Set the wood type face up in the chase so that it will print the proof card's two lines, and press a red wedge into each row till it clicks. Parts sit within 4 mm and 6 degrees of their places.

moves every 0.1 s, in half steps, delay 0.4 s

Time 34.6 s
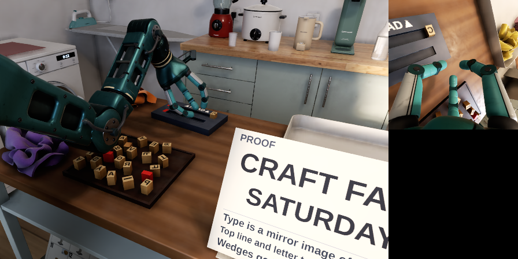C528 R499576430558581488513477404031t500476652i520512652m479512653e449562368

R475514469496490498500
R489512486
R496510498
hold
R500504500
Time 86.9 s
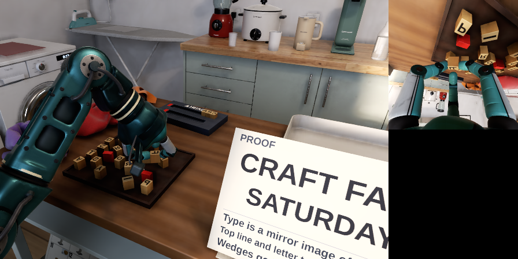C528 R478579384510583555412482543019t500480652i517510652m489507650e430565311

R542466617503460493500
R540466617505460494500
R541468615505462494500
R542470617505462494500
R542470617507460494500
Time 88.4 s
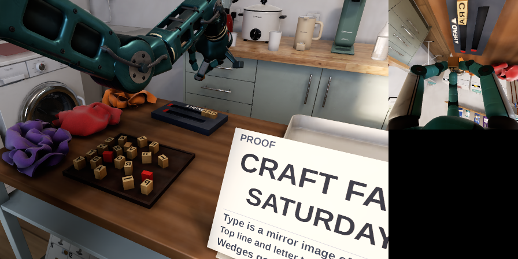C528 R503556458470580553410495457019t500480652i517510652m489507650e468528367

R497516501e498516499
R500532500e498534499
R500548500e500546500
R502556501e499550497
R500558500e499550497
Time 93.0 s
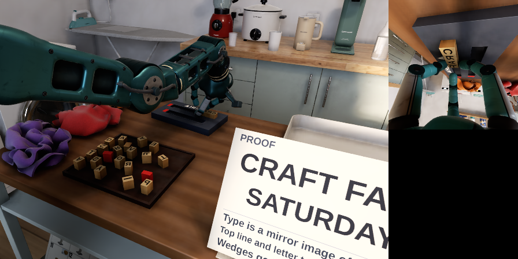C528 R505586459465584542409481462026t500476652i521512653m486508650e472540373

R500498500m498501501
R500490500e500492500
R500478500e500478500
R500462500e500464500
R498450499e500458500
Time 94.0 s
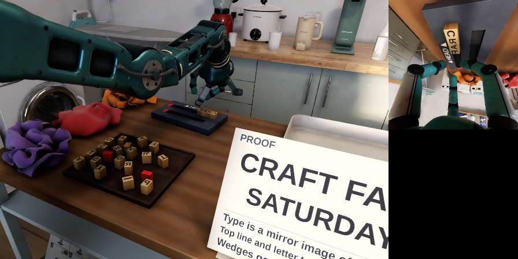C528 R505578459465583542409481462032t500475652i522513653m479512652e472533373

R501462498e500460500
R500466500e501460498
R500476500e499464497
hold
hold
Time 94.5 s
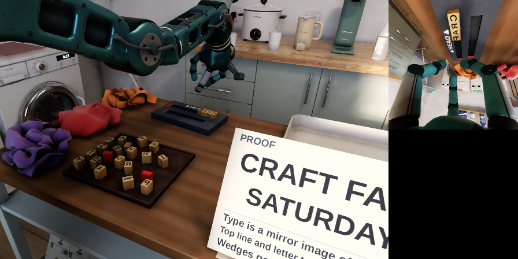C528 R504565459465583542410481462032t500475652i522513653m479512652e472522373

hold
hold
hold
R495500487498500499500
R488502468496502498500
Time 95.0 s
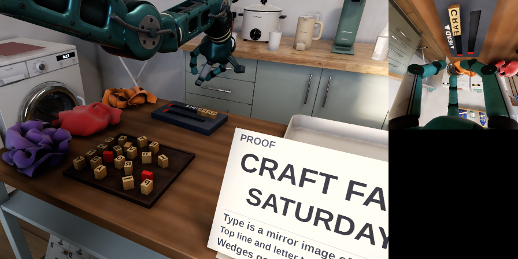C528 R504561459465583542410481462032t500475652i522513653m479512652e472515373

R478508442495504498500
R470514416491506496500
R462520395489508495500
R455524381487508494500
R453528376485508495500
R453530376485506495500
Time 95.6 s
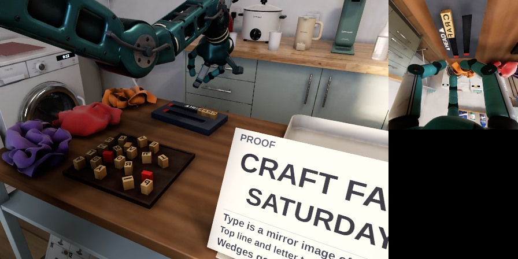C528 R502562453467585541409482464032t500475652i522513653m479512652e469525369

R455532377485506495500
R456534377484508497500
R459532387484506497500
R463528402486506496500
R473524424490504498500
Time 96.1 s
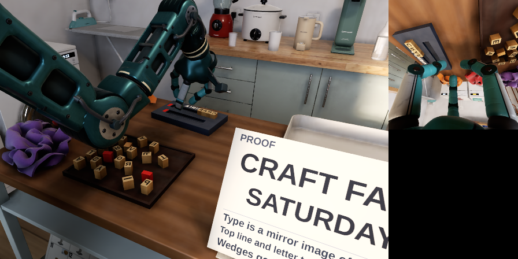C528 R491568422475591534405484473032t500475652i522513653m479512652e458548351

R482522448492502499500
R492516474
R497512492497500501500
R500508500
hold
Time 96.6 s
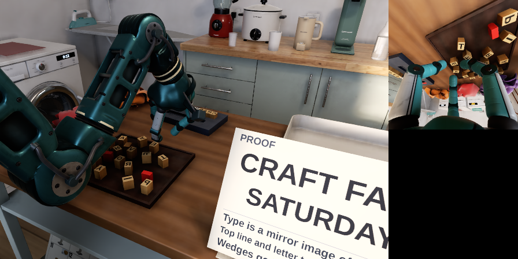C528 R481575395480595526403485480032t500475652i522513653m479512652e446559334

hold
hold
R500516500
R499532502
R499540502
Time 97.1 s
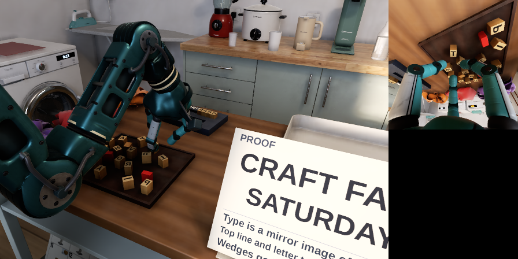C528 R480578391480595524403485481032t500475652i522513653m479512652e444561331

R499536502
R500530500
R500524500
R500516500
R500510500
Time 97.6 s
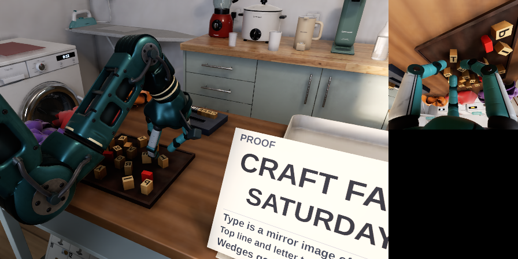C528 R480584392480595524403484481032t500475652i522513653m479512652e443562329

R500506500
hold
hold
hold
Rt500505500i495497500m504498500
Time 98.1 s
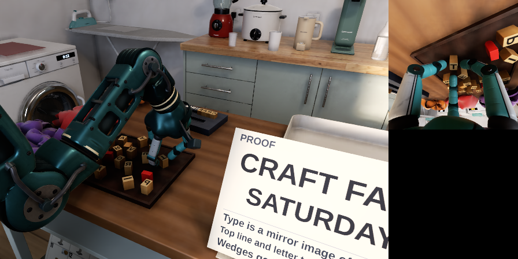C528 R480589392480595524403485481032t500475652i522513653m479512652e441562327

hold
Rt500505500i495497500m504498500
Rt500505500i495497500m504498500
Rt500505500i495497500m504498500
Rt500501500i498499499m501499500
Rt500503498i494497497m504498498
Rt500504497i493496496m505497497
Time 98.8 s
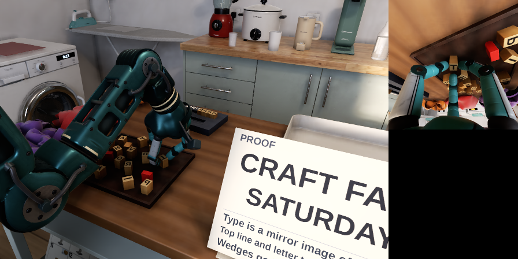C528 R480589392480595524403485481023t500480653i517510653m483510652e441562327

R500498500t500506498i493496497m505497498
R500492500t500506498
R500478500
R500464500t500505498
R508450501500498500500
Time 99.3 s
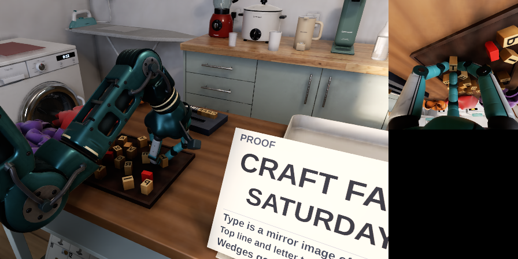C528 R480589392480595524403485481015t500483652i514508652m488507651e441562327

R522444505500496500500
R549450513500490500500
R584468522500484500500
R610486528499478502500
R623498529500476500500
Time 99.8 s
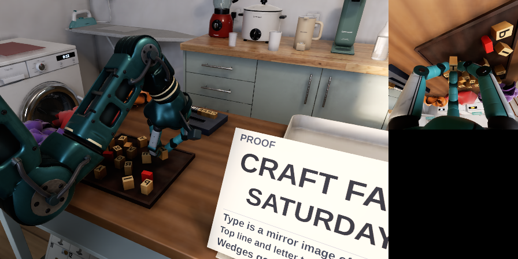C528 R481582392480595524403485481012t500484652i514508653m491505650e443561330

R615510527501478498500
R600522525501480498500
R569538518501486498500
R533554508
R506560501
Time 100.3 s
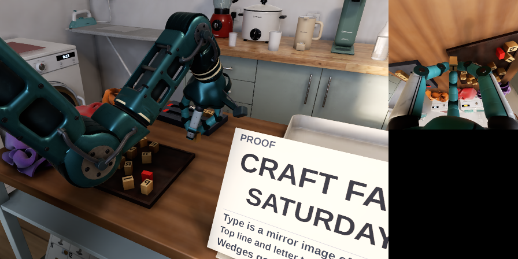C528 R503575397476595520407484466012t500484652i514508653m491505650e460552340

R498554499
R498540499
R500524500
R500512500
hold
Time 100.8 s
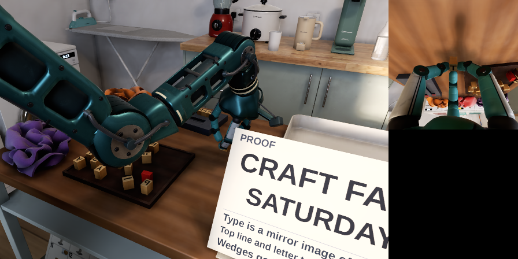C528 R518585401474595517411484456012t500484652i514508653m491505650e469547343

hold
R498502499
hold
hold
hold
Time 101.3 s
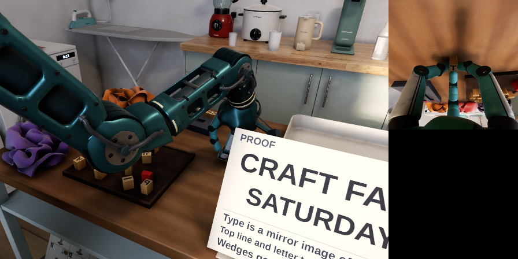C528 R518591401475595518411485457012t500484652i514508653m491505650e467548341

Rt500503499i497498499
R499500502t500501500i499500500
R499498502t500499500i501500500m499501500
Rt500498499i501501499m498501500
R497498501t500498499i502501499m497502500
R497498501t500497500i502501500m497502500
R498492499t500494500i506503500m492505501
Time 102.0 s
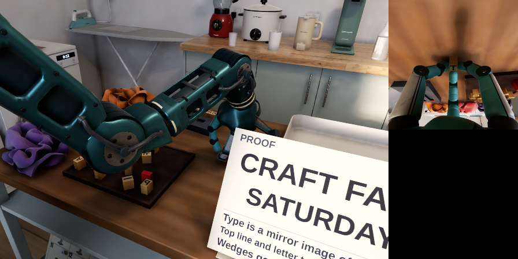C528 R518591401475595518411485457013t500483653i515509653m491505650e467549341

R500484500m492505502
R502466501t500497500m493504502
R500452500500504500500
R500450500504526502500m498501501
R498460499507550503500
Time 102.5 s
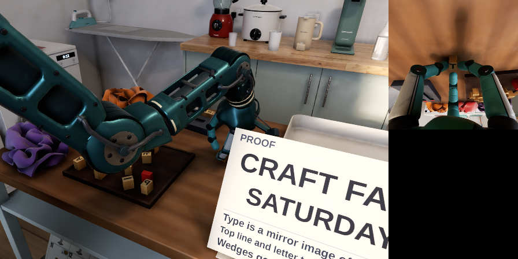C528 R517590401475595518411485457022t500479652i518510653m486508650e467549342

R495476496511576505500m499501500
R495486496515594505500
R495494496517600501500
R495498496516602498500
R494502495515602496500
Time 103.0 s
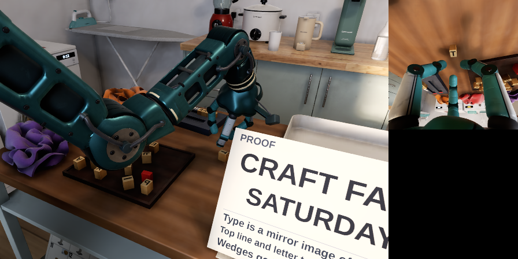C528 R517579401478594525405485473032t500475652i522513652m479512652e467548342

R494504495514602493500
R495506498511592490500
R495510498507580490500
R496510498505562494500
R498512499502544495500
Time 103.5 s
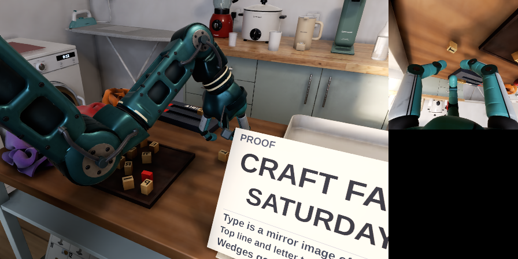C528 R517577400511589545418483555033t500475652i522513652m479512652e457554340

R500510500502524496500
R500510500
hold
R500504500
hold
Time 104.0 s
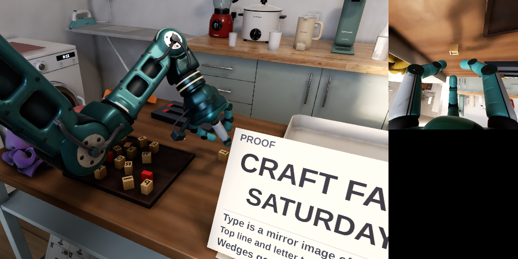C528 R517579399545583532467482593033t500475652i522513652m479512652e452553345

R500502500
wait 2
R509514509
R518528514500498500500
R516534514
R509532509
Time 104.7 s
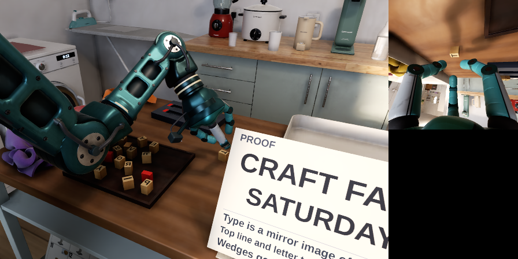C528 R517581399547583531471482594033t500475652i522513652m479512652e452553346

R503526503
R500520500
R500514500
R500510500
R500506500
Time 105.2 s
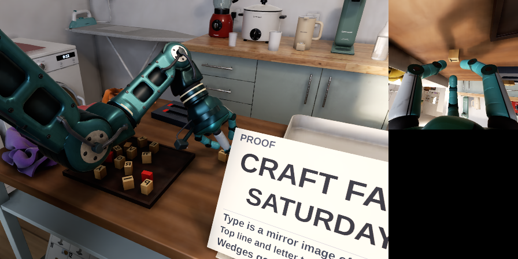C528 R520587401546583531470482594033t500475652i522513652m479512652e453552346

hold
hold
Rt500502500i498499500m502499500
Rt500505500i496498500m504498500
Ri496498500
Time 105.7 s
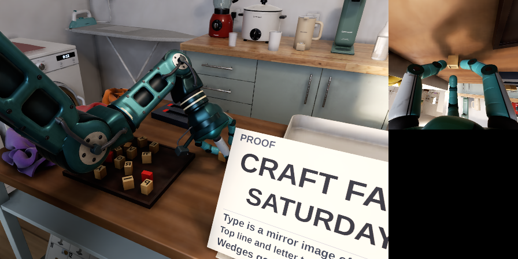C528 R520590402546583531470482594033t500475652i522513652m479512652e453553346

Rt500505500i496497500m504498500
Rt500501500i499499500m501500500
Rt500503498i495497497m503498498
Rt500504497i493496496m504497497
R500496500t500506498i493496497m505497498
R500488500
R500470500
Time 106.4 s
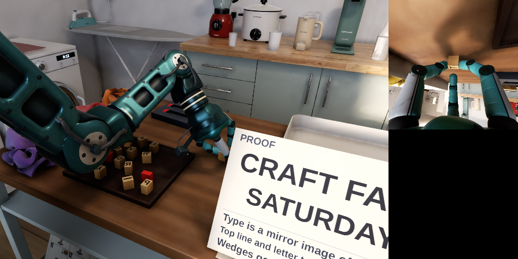C528 R520590401546583531470482594024t500480653i519511653m483510652e453553346

R500456500
R498444505500496500500
R495438515498486499500
R485444548497460497500
R475454581498434495500
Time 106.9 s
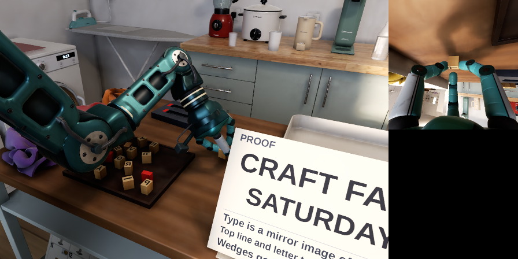C528 R520588401546583531470482594019t500481652i518511652m488507650e453553346

R468456602497418492500
R467458608497412492500
R465458612500408491500
R467460612504406491500
R468462611506406492500
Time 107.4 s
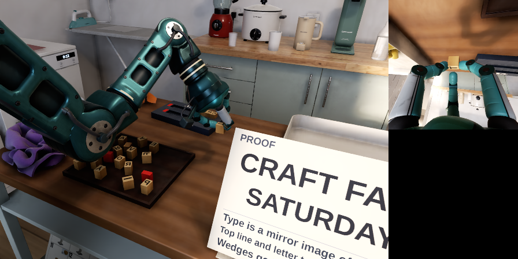C528 R516573411538583542445484582019t500481652i518511652m488507650e454550350

R469462609505408494500
R472466597505418494500
R476472583507432494500
R484484561508450497500
R489492539506466501500
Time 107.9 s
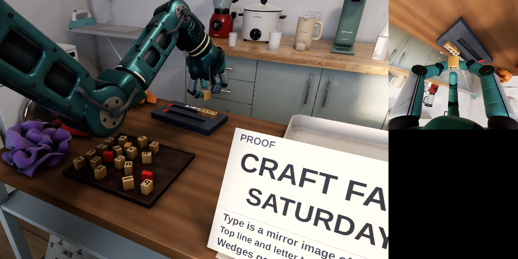C528 R507562441501581558402490515019t500481652i518511652m488507650e458542359

R496498518504482502500
R498498505
hold
hold
R500502500
